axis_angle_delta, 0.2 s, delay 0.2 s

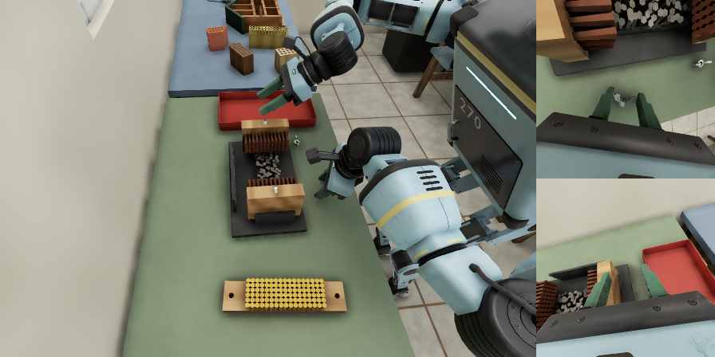R 614 -152 145, 79 -1 -61, -1 -100 0, 53. L 486 50 41, 21 -26 -94, -38 -91 16, 39. Base. Camera 683 430 596, -10 -60 -80, -99 11 4

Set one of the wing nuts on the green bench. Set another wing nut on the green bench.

right position: 0.0 0.0 0.0
left position: -0.5 1.4 -0.1; rotation: -0.42 -0.74 -0.52 16.9; gripper: 3.3
base: 0.0 0.0 0.0
